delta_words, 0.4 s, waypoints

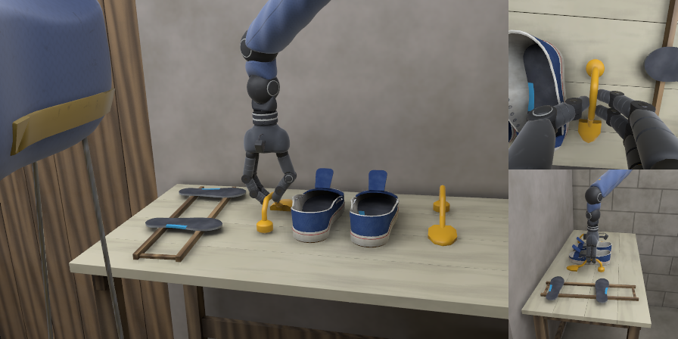R 13 441 1264, 1 100 0, -96 1 29, 8, tips 0 -17 176, 15 14 177, -15 13 178. Base. Camera 517, -2 28 96, 100 6 0

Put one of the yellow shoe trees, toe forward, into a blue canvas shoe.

R up 15 away 1 close 8t500520491i500486494m500485494 B500500500
